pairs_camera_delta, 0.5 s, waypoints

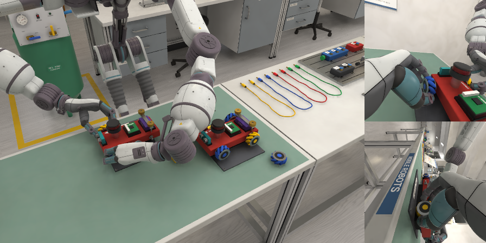R -307 28 1122, 56 81 -19, 83 -52 22, 45, tips 21 23 153, 35 86 154, 10 91 155. L -222 117 1006, -52 20 83, 83 -13 55, 45, tips 24 -24 153, 33 -92 155, 8 -87 154. Base. Camera 780, -1 -77 -64

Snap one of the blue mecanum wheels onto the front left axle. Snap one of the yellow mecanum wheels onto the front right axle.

R: position x=-2 y=-2 z=-4 rotation rx=+0.0 ry=+0.5 rz=-0.2 grip=-15 thumb thumb_x=+5 thumb_y=+48 thumb_z=-16 index index_x=-4 index_y=-26 index_z=-8 middle middle_x=-1 middle_y=-25 middle_z=-10 | L: position x=+2 y=+2 z=+1 rotation rx=-0.2 ry=-0.1 rz=+0.2 grip=-15 thumb thumb_x=+5 thumb_y=-48 thumb_z=-17 index index_x=-3 index_y=+28 index_z=-8 middle middle_x=+0 middle_y=+21 middle_z=-9 | base forward=+0 left=+0 turn_left=+0.0
